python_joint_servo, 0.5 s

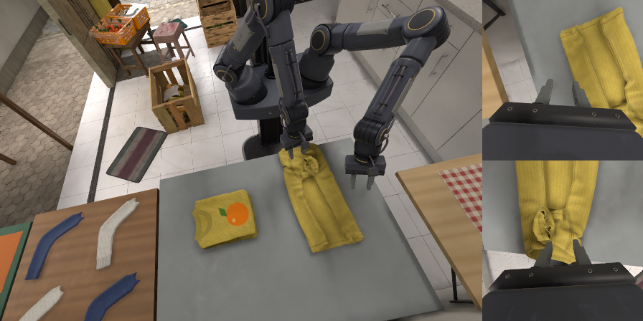R joints -53 53 -34 115 25 21 -3, 402 -26 114, 12 6 -99, 14 -99 -4, 40. L joints 16 57 37 88 -80 50 34, 602 133 134, 35 0 -94, -39 -91 -14, 39. Torso joints 573. Base. Camera 866 -241 911, -53 -1 -85, 20 97 -14
right.servo_j([-0.929, 0.926, -0.602, 2.004, 0.444, 0.375, -0.054])
right.gripper.move(0.040)
left.servo_j([0.274, 1.001, 0.644, 1.542, -1.392, 0.874, 0.592])
left.gripper.move(0.039)
torso.move(0.573)
base.move(0.000, 0.000, 0.000)

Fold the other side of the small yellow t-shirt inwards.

right.servo_j([-1.062, 1.097, -0.655, 1.859, 0.534, 0.508, 0.163])
left.servo_j([0.274, 1.003, 0.643, 1.540, -1.393, 0.873, 0.592])
